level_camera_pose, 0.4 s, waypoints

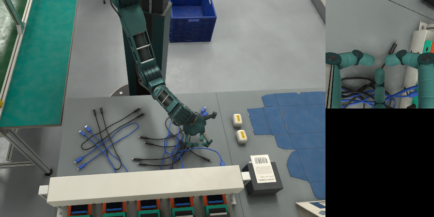R 212 1042 464, 38 85 -38, -30 -27 -91, 21, tips 0 -19 137, 16 9 136, -16 9 137. Base. Camera 1086, 4 85 52, 100 -4 0
R553761366538585462470473409021t500500500i500500500m500500500 B500500500

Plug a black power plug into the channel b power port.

R553761366538585463470473408021 B534500500
